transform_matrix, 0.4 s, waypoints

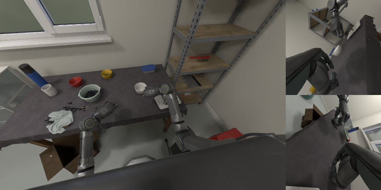R 647 -161 75, 52 -7 -85, 13 99 0, 0, tips 21 46 128, 23 63 129, 8 53 77, -12 51 68, -26 49 62. L 587 137 52, 58 -17 -80, -46 74 -49, 3, tips 21 -40 128, 22 -72 130, 8 -51 88, -11 -48 78, -25 -46 71. Camera 130 -15 730, 63 -12 -77, -19 -98 0
right matrix: -0.841 0.132 0.525 0.647 0.114 0.991 -0.067 -0.161 -0.529 0.004 -0.849 0.075; gripper: 0.000; thumb: 0.021 0.046 0.128; index: 0.023 0.063 0.129; middle: 0.008 0.053 0.077; ring: -0.012 0.051 0.068; little: -0.026 0.049 0.062
left matrix: -0.675 -0.456 0.580 0.587 -0.649 0.741 -0.172 0.137 -0.351 -0.493 -0.796 0.052; gripper: 0.003; thumb: 0.021 -0.040 0.128; index: 0.022 -0.072 0.130; middle: 0.008 -0.051 0.088; ring: -0.011 -0.048 0.078; little: -0.025 -0.046 0.071

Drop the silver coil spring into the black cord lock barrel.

right matrix: -0.431 0.411 0.803 0.639 0.193 0.911 -0.363 -0.274 -0.881 -0.001 -0.472 0.083; thumb: 0.021 0.050 0.126; index: 0.023 0.060 0.128; little: -0.025 0.049 0.062
left matrix: -0.675 -0.457 0.580 0.587 -0.649 0.741 -0.171 0.138 -0.351 -0.492 -0.797 0.052; index: 0.022 -0.071 0.130; middle: 0.008 -0.051 0.089
